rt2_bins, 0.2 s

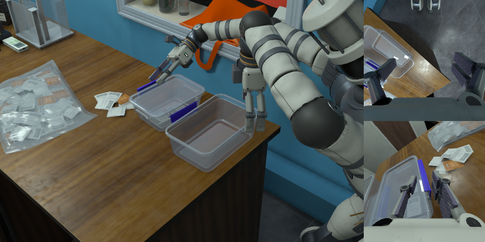R 583 -473 841, 68 58 -44, 41 -80 -43, 36. L 344 -12 1017, 0 0 -100, 0 100 0, 120. Camera 511 858 1671, 0 -79 -61, -100 3 -4

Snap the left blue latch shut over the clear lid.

0 128 128 128 128 128 128 178 128 128 128 128 128 128 0
